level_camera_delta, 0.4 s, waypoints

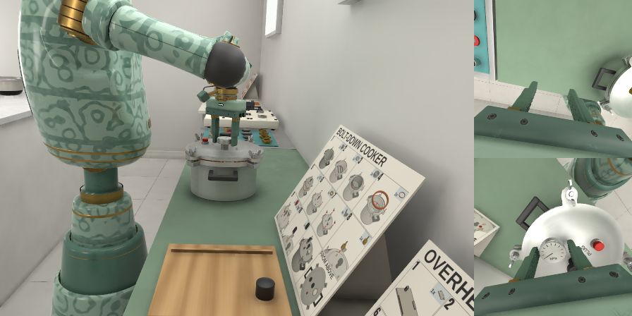R -26 242 1063, 0 100 0, -84 0 54, 55. L -38 168 1453, 0 100 0, 1 0 -100, 60. Base. Camera 422, 1 27 96, 100 -4 0

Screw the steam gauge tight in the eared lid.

R500499500500480500479 L500500500 B500500500
